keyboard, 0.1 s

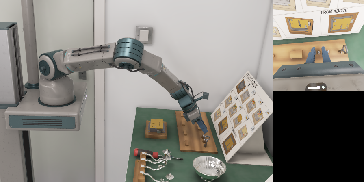R 339 721 1298, 59 81 -3, -6 0 -100, 20. Base. Camera 779, 2 39 92, 100 -4 0

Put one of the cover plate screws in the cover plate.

> d1 f6
